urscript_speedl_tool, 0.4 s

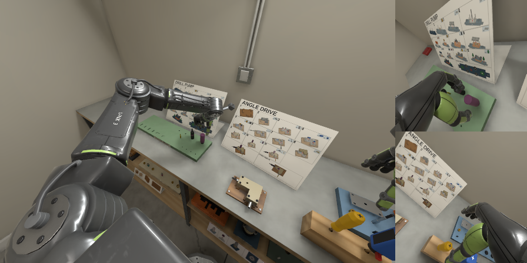R 408 283 156, 0 100 0, 58 0 81, 96, tips 15 -12 123, 21 106 124, 4 106 125, -13 107 122, -28 104 102. L 37 464 566, -1 100 -1, 41 -1 -91, 48, tips 15 -16 124, 23 -78 125, 6 -79 125, -10 -40 67, -22 -39 60. Base. Head 36 40. Camera 598, 0 64 77, 100 0 0

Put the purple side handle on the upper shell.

speedl(in_tool([-0.001, 0.000, 0.000, 0.00, 0.00, 0.00]), a=5) # right
rq_move(0) # right
set_thumb([0.000, 0.000, 0.000]) # right
set_index([0.000, 0.000, 0.000]) # right
set_middle([0.000, 0.000, 0.000]) # right
set_ring([0.000, 0.000, 0.000]) # right
set_little([0.000, 0.000, 0.000]) # right
speedl(in_tool([-0.005, -0.016, 0.033, 0.00, 0.00, 0.00]), a=5) # left
rq_move(127) # left
set_thumb([0.000, 0.000, 0.000]) # left
set_index([0.000, 0.000, 0.000]) # left
set_middle([0.000, 0.000, 0.000]) # left
set_ring([0.000, 0.000, 0.000]) # left
set_little([0.000, 0.000, 0.000]) # left
set_base([0.000, 0.000, 0.000])
set_head([0.00, 0.00])
